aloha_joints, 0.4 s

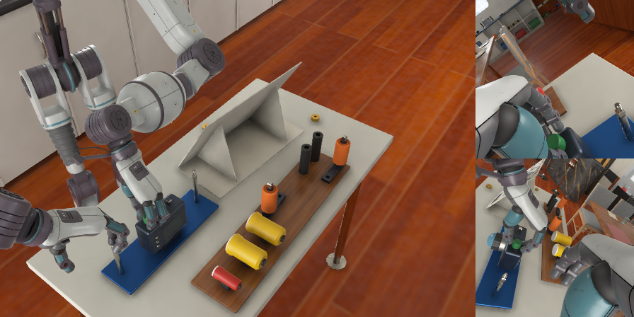R joints 68 42 -49 70 95 -83 -66, 764 -288 262, 0 0 -100, 10 99 0, 77, tips 22 9 153, 34 107 155, 9 106 155. L joints 54 12 -65 97 10 -95 72, 662 -111 148, 0 0 -100, -98 -18 0, 25, tips 21 -36 154, 34 -82 155, 10 -80 155. Torso joints 557. Base. Camera 1388 -403 1080, -56 45 -70, 63 78 0
[0.951, 0.218, -1.126, 1.688, 0.182, -1.650, 1.262, 0.21, 0.021, -0.036, 0.154, 0.034, -0.082, 0.155, 0.010, -0.080, 0.155, 1.183, 0.729, -0.847, 1.229, 1.664, -1.449, -1.145, 0.65, 0.022, 0.009, 0.153, 0.034, 0.107, 0.155, 0.009, 0.106, 0.155, 0.557, 0.000, 0.000, 0.000]

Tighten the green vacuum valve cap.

[0.964, 0.254, -1.141, 1.707, 0.234, -1.569, 1.175, 0.02, 0.024, -0.056, 0.147, 0.033, -0.072, 0.152, 0.008, -0.070, 0.151, 1.184, 0.728, -0.848, 1.228, 1.663, -1.449, -1.144, 0.65, 0.022, 0.009, 0.153, 0.034, 0.107, 0.155, 0.009, 0.107, 0.154, 0.558, 0.000, 0.000, 0.000]
